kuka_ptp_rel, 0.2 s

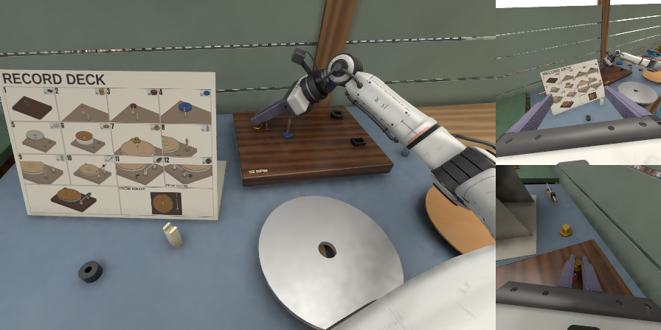R joints 47 51 -29 80 -95 65 -33, 645 -318 71, 58 49 -65, 65 -76 0, 17. L joints 27 55 49 132 -65 99 9, 328 280 348, 65 -67 -35, -71 -70 3, 128. Torso joints 278. Base. Head -26 44. Camera 143 -36 431, 65 -32 -69, -44 -90 0

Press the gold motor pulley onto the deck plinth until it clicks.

R: PTP_REL {A1 0.06, A2 -0.15, A3 -0.50, A4 -0.27, A5 -0.44, A6 0.15, A7 0.06}
R: GRIP(0.0)
L: PTP_REL {A1 0.01, A2 0.07, A3 -0.17, A4 -0.02, A5 -0.07, A6 -0.11, A7 -0.02}
